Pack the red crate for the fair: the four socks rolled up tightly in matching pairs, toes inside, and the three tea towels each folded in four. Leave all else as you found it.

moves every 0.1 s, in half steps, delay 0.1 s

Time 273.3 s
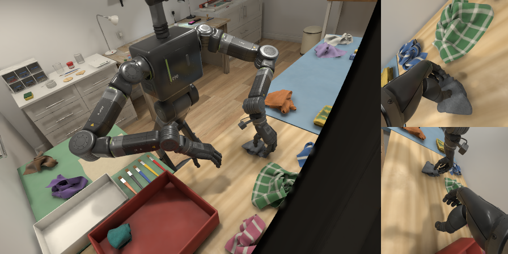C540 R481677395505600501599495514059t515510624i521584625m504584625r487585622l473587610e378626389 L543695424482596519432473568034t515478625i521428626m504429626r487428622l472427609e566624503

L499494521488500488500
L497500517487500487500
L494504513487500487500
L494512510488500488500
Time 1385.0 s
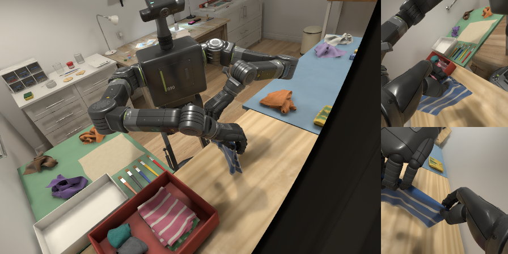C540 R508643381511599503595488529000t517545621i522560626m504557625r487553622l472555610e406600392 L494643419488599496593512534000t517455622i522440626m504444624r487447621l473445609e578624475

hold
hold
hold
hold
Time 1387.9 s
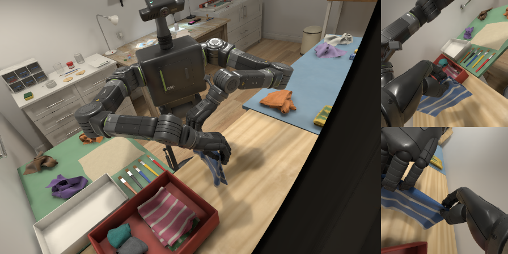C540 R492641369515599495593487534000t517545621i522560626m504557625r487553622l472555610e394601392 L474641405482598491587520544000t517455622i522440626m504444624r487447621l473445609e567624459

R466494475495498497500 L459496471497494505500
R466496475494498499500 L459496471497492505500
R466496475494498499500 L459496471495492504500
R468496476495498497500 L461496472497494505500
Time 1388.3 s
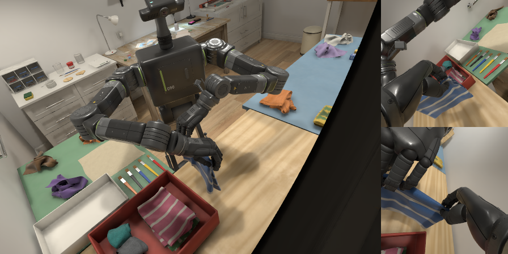C540 R485640363517598492592487537000t517545621i522560626m504557625r487553622l472555610e390603393 L466640398479597488584524548000t517455621i522440626m504444624r487447621l473445609e561625452

R468498476497498498500 L461496472497494505500
R468498476497496498500e485500502 L461498472498494503500e469496474
R468496476495498497500 L459498471498492503500e467494473
R468496476494498499500 L459496471495494504500
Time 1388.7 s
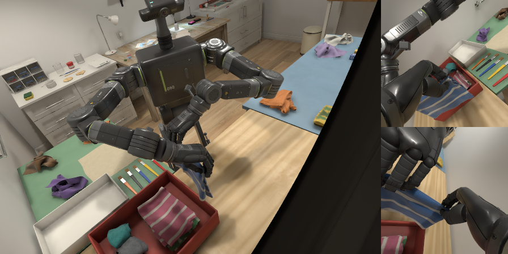C540 R478640357520597490591486539000t517545621i522560626m504557625r487553622l472555610e386604393 L457640391477596486582527551000t517455621i522440626m504444624r487447621l473445609e554625447

R468498476494498499500 L458496473495494504500
R468498476494498499500 L460498474495494504500
R470498477495498497500 L461498472495494504500
R470498477495498497500 L461498472498494503500
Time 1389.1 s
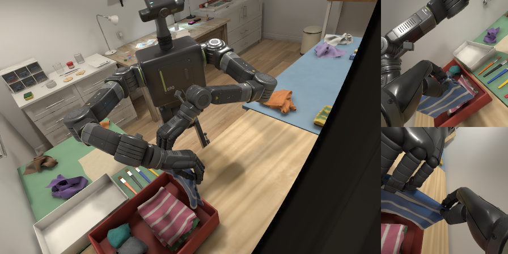C540 R471640351521597486590486541000t517545621i522560626m504557625r487553622l472555610e382605394 L448640384475595482578531554000t517455621i522440626m504444624r487447621l472445609e546625441

R468498476494498499500 L461498472498494503500
R468498476494498499500 L461498472495494504500
R470498477494498499500 L461498472495494504500
R470498477495498497500 L463498473497494505500
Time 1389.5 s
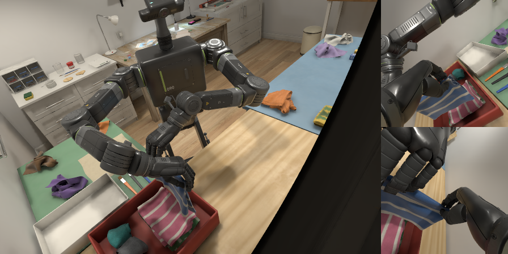C540 R464640345524596482589486543000t517545621i522560625m504557625r487553622l472555610e380606395 L439640377473594479575534557000t517455621i522440626m504444624r487447621l472445609e537625437

R468496476495498497500e491496504 L461496472497494505500
R468498476494498499500 L462498470496494502500e458492484
R467498473494498499500 L460498469496494502500e460480485
R466500470497498498500 L460498469497494505500e464470486
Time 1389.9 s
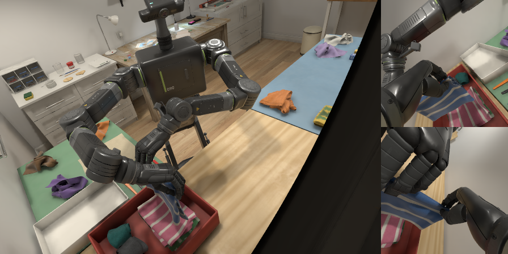C540 R457640339526594479588486545000t517545621i522560625m504557625r487553622l472555610e378606395 L431640370472593477572536559000t517455621i522440626m504444624r487447621l473445609e529625434

R465502469498498499500 L460500469497494505500e462466486
R465504469497498501500 L461504467495496504500e459462487
R466504470496498500500 L461504467495496504500e456460488
R466510470497498498500 L462508470496496502500e454472491
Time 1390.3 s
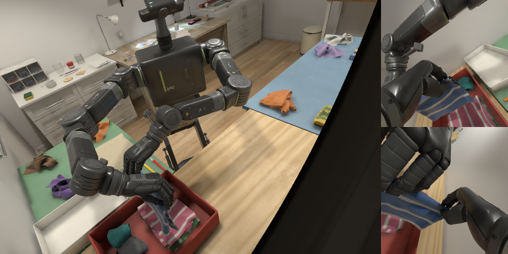C540 R449641332527594478587486546000t517545621i522560625m504557625r487553622l472555610e379606395 L422641362471592474569540561000t517455621i522440626m504444624r487447621l473445609e521618431

R471514475498498499500 L467512473496496502500e455482494
R477516479497498501500 L473516479498496503500e462496498
R483524485 L481524484498498503500e468510499
R488532488 L487532490
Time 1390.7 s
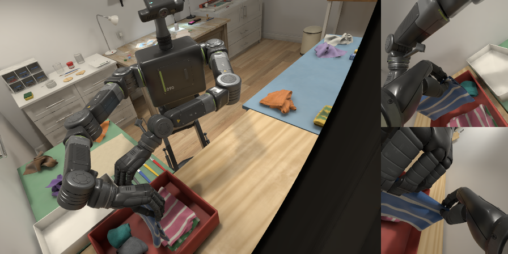C540 R442645326528593477587486548000t517545621i522560625m504557625r487553622l472555610e382608394 L415645356470591472566541562000t517455621i522440626m504444624r487447621l472445609e512613430

R492530493 L491530495
R497522498 L496522500
R499510502 L498510503
R501500503 L500502504
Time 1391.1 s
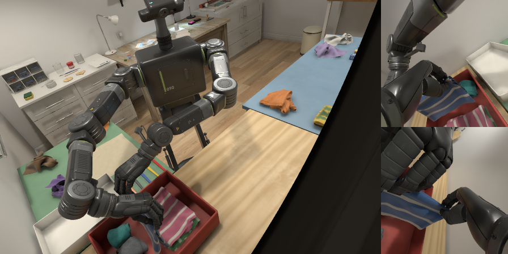C540 R441651324528593477587486548000t517545621i522560625m504557625r487553622l472555610e384610393 L414651354469591471566542562000t517455621i522440626m504444624r487447621l472445609e508617430

hold
hold
R502498504
hold
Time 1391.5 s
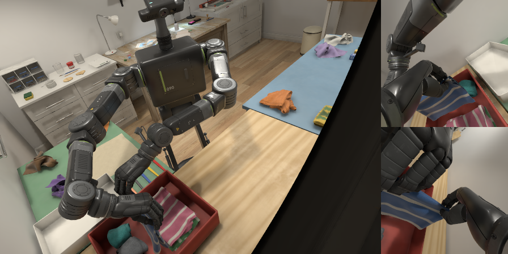C540 R441651324528593476587486548000t517545621i522560625m504557625r487553622l472555610e384611393 L414651354469591471566542562000t517455621i522440626m504444624r487447621l472445609e508617430

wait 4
R501504505 L501504505
R501512505 L501510505
R500520504 L499518506
R500524507 L500522507
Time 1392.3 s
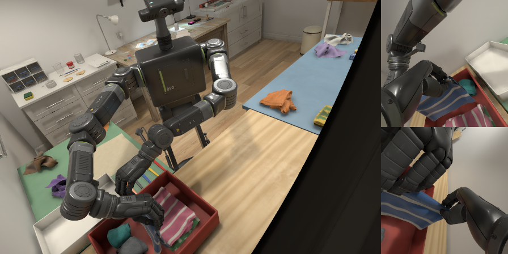C540 R441653325528593476587486548000t517545621i522560625m504557625r487553622l472555610e384612393 L414653354469591471566542562000t517455621i522440626m504444624r487447621l472445609e508618430

R504526509499500502500 L504524509
R510526511498498503500 L510526511
R516526516497496505500 L514524515
R521526520496496507500 L519522519
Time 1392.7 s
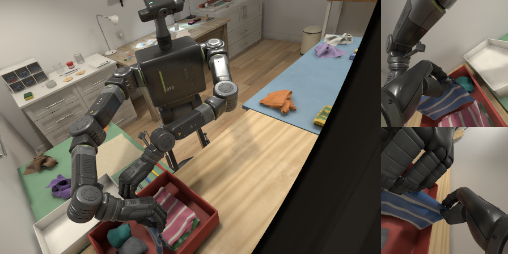C540 R441660326526593476586488549000t517545621i522560625m504557625r487553622l472555610e383615394 L414659355469591471566542562000t517455621i522440626m504444624r487447621l472445609e509622430

R520524521495498509500 L518522520501500498500
R518524520494498510500 L518522520
R518522520496496511500 L518522520502500497500
R521522520496496511500 L518522520
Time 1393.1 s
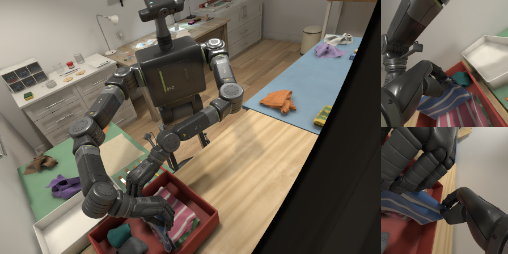C540 R445665330521594473586496551000t517545621i522560625m504557625r487553622l472555610e381616395 L418664359470591472567541562000t517455621i522440626m504444624r487447621l472445609e514625431

R523522521497496510500 L519520519502500497500
R521524520497498510500 L519520519504500498500
R521522520496498511500e505496499 L518520520e517506503
R521522520496496511500 L518522520501500498500
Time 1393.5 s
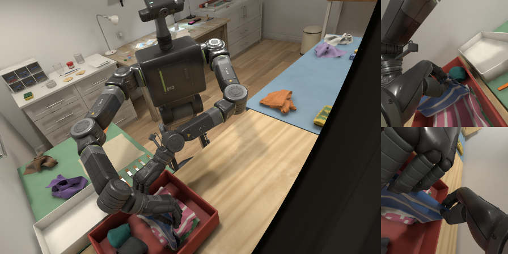C540 R449671333514595471585504553000t517545621i522560625m504557625r487553622l472555610e381617395 L422669362472592474567539563000t517455621i522440626m504444624r487447621l472445609e518628432

R521520520494496510500 L518520520502500497500
R519524519494496510500 L517520518504500498500
R518526520496494511500 L516520519504500498500
R519524519496494511500 L516522519502500497500
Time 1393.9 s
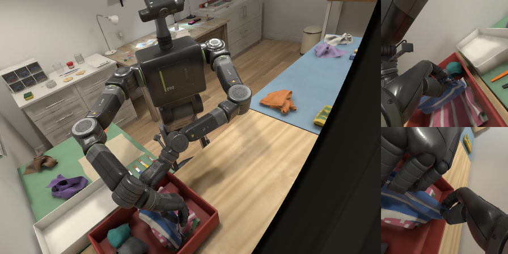C540 R453676337507594468582513555000t517545621i522560625m504557625r487553622l472555610e383617394 L426674366473593475568536564000t517455621i522440626m504444624r487447621l472445609e522630434

R519524519496496511500 L517522518502500497500
R521524520496496511500 L517522518502500497500
R521524520496496511500 L517520518502500497500
R519524519494494510500 L516520519504500498500
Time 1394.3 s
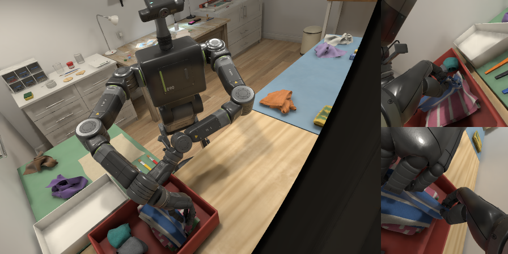C540 R457682340500594465579521558000t517545621i522560625m504557625r487553622l472555610e386618394 L429680369476594477569533564000t517455621i522440626m504444624r487447621l472445609e525633435

R517522518494494510500 L516518519
R516518516495496509500 L516516516501500498500
R515512514496496507500e515496498 L512512512
R510508511497498505500 L508508510501500498500
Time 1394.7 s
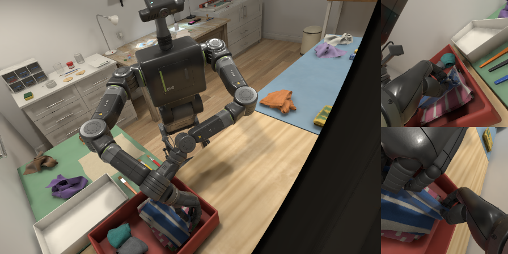C540 R460687343495592462575529560000t517545621i522560625m504557625r487553622l472555610e389619393 L433684372477595478569532565000t517455621i522440626m504444624r487447621l472445609e528636437

hold
hold
L501498503
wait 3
R502498504 L502496504
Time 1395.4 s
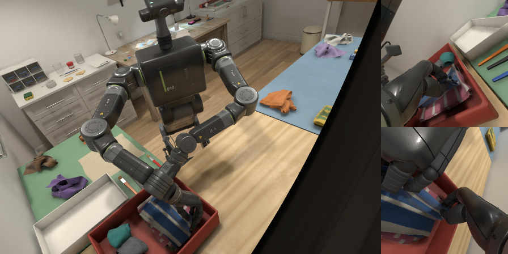C540 R461688344493592461574531560000t517545621i522560625m504557625r487553622l472555610e390618393 L433685373478595479569531565000t517455621i522440626m504444624r487447621l472445609e529636437

L504496505
R503498502
hold
hold
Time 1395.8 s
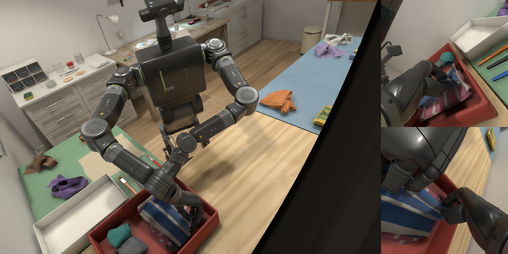C540 R461688344493592461574531560000t517545621i522560625m504557625r487553622l472555610e390618393 L434685373478595479569531565000t517455621i522440626m504444624r487447621l472445609e529636438

hold
R502496504 L502496504
R505494508501500498500 L503496507499500502500
R508494510 L505494508
R510492511501500498500 L507494509496500502500
R512492512502498497500 L509492508496500502500
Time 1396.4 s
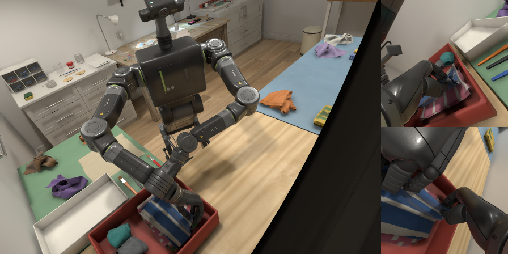C540 R462688345494592462574530560000t517545621i522560625m504557625r487553622l472555610e390618393 L434685374477595479569531565000t517455621i522440626m504444624r487447621l472445609e530637438

R513490513504498498500 L510492511498500503500
R512490512504500498500 L510490511498500503500
R512490512503500495500 L510492511
R509492512503498495500 L510492511
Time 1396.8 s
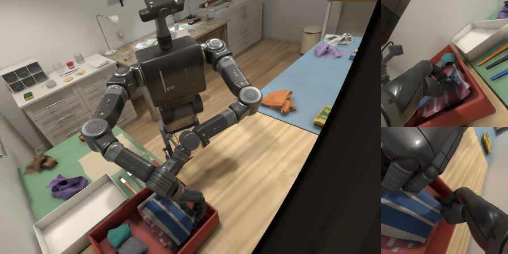C540 R464686347496593464574527561000t517545621i522560625m504557625r487553622l472555610e391618393 L436683375475594477568534564000t517455621i522440626m504444624r487447621l472445609e533638440

R510492511503498495500 L507492511497500501500
R508492510502498497500 L507492509
R506494506 L506494506
R504496505 L504494505
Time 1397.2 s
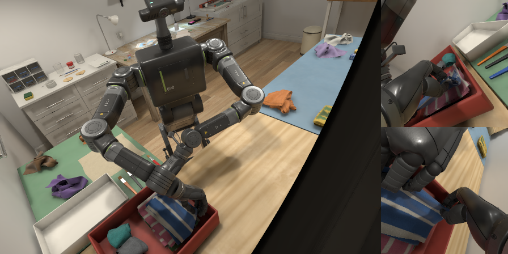C540 R466685349500594466575523562000t517545621i522560625m504557625r487553622l472555610e390619393 L437682377474594475568535564000t517455621i522440626m504444624r487447621l472445609e536639441

hold
R501496503500500500500
hold
L499496502
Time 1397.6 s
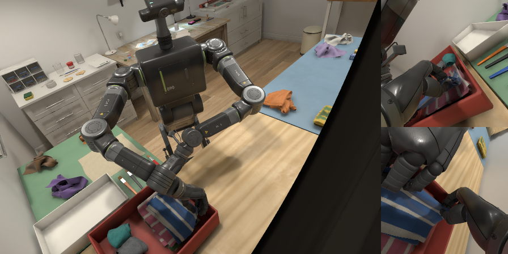C540 R466685349500594466575523563000t517545621i522560625m504557625r487553622l472555610e390618393 L438682377474593475568535564000t517455621i522440626m504444624r487447621l472445609e536638441

R497492498501502498500 L498492499
R492486493502502497500 L495488497
R486480489503504495500 L490482494499500502500
R482476487502506492500 L487478490
